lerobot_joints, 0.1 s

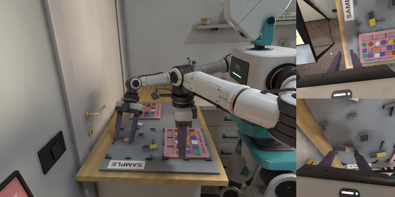R joints 78 -5 -68 32 79 -70 144, 652 65 35, 17 41 -90, -93 37 0, 73. L joints 96 62 -88 117 -84 95 56, 400 270 117, 0 0 -100, 0 -100 0, 37. Torso joints 383. Base. Camera 446 829 509, 10 -93 -34, -99 -9 -5
{"right_j1.pos": 77.7, "right_j2.pos": -5.1, "right_j3.pos": -67.7, "right_j4.pos": 32.3, "right_j5.pos": 78.6, "right_j6.pos": -70.0, "right_j7.pos": 143.9, "right_grip.pos": 57, "left_j1.pos": 96.4, "left_j2.pos": 61.6, "left_j3.pos": -87.9, "left_j4.pos": 116.6, "left_j5.pos": -83.7, "left_j6.pos": 95.5, "left_j7.pos": 55.5, "left_grip.pos": 29, "t1.pos": 382.9, "forward.pos": 0.0, "left.pos": 0.0, "turn_left.pos": 0.0}

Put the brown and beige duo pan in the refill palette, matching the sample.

{"right_j1.pos": 77.6, "right_j2.pos": -5.1, "right_j3.pos": -67.7, "right_j4.pos": 32.3, "right_j5.pos": 78.5, "right_j6.pos": -69.9, "right_j7.pos": 143.8, "right_grip.pos": 45, "left_j1.pos": 96.4, "left_j2.pos": 61.6, "left_j3.pos": -87.9, "left_j4.pos": 116.6, "left_j5.pos": -83.7, "left_j6.pos": 95.5, "left_j7.pos": 55.5, "left_grip.pos": 29, "t1.pos": 382.8, "forward.pos": 0.0, "left.pos": 0.0, "turn_left.pos": 0.0}
